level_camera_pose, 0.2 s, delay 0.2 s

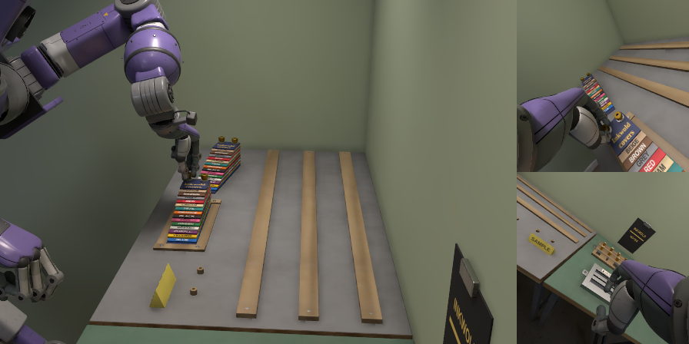R -305 435 680, 0 100 0, 100 0 -8, 16, tips 17 25 107, 17 69 108, 6 44 74, -10 40 66. L -156 477 1266, 0 100 1, -33 1 -94, 7, tips 16 -36 124, 24 -59 126, 6 -57 124, -10 -40 63. Base. Camera 558, 0 35 94, 100 0 0
R424609420500600500600500492016t500500500i500500500m500500500r500500500 L461619567500600501467501406007t500500500i500500500m500500500r500500500 B500500500

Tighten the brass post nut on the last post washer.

Ri500499500 L461619567500600500406501466000t500492497i498507498m500503499r500499496
